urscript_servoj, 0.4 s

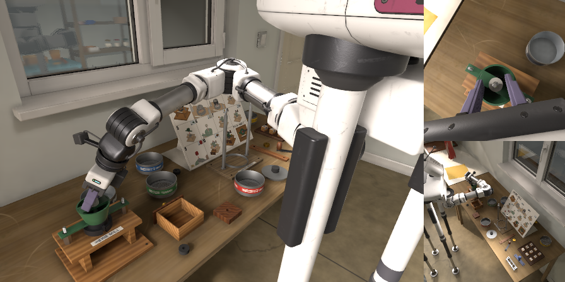R joints 1 99 -93 122 -110 68 66, 493 451 163, 22 43 -87, 88 -47 0, 40. Torso joints 647. Base. Camera -105 416 590, 81 -38 -45, -42 -91 2
servoj([0.0136, 1.7331, -1.6307, 2.1353, -1.9281, 1.1890, 1.1496])
rq_move(163)
set_torso([0.647])
set_base([0.000, 0.000, 0.0000])

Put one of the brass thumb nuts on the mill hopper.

servoj([0.0716, 1.7916, -1.5214, 2.1476, -1.7993, 1.2473, 1.1479])
